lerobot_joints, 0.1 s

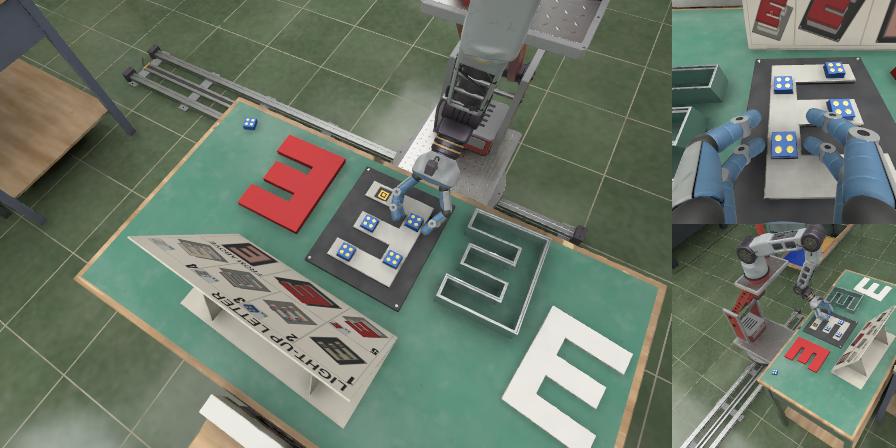R joints -13 68 135 10 -72 95, 607 67 43, 77 0 -64, 0 -100 0, 50, tips 18 -33 147, 18 33 147, -18 31 146, -18 -31 146. Torso joints 615. Base. Camera 994 173 801, -35 -29 -89, -52 85 -7
{"j1.pos": -13.0, "j2.pos": 68.1, "j3.pos": 134.7, "j4.pos": 10.5, "j5.pos": -72.4, "j6.pos": 95.0, "grip.pos": 39, "thumb_x.pos": 18.4, "thumb_y.pos": -32.9, "thumb_z.pos": 146.5, "index_x.pos": 18.4, "index_y.pos": 32.8, "index_z.pos": 146.6, "middle_x.pos": -18.4, "middle_y.pos": 31.5, "middle_z.pos": 145.7, "ring_x.pos": -18.4, "ring_y.pos": -31.1, "ring_z.pos": 145.7, "t1.pos": 615.4, "forward.pos": 0.0, "left.pos": 0.0, "turn_left.pos": 0.0}

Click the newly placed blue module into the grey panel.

{"j1.pos": -12.6, "j2.pos": 67.2, "j3.pos": 135.3, "j4.pos": 10.1, "j5.pos": -72.2, "j6.pos": 94.8, "grip.pos": 40, "thumb_x.pos": 18.4, "thumb_y.pos": -33.0, "thumb_z.pos": 146.5, "index_x.pos": 18.4, "index_y.pos": 32.3, "index_z.pos": 146.6, "middle_x.pos": -18.4, "middle_y.pos": 32.6, "middle_z.pos": 145.9, "ring_x.pos": -18.4, "ring_y.pos": -32.4, "ring_z.pos": 145.9, "t1.pos": 615.4, "forward.pos": 0.0, "left.pos": 0.0, "turn_left.pos": 0.0}
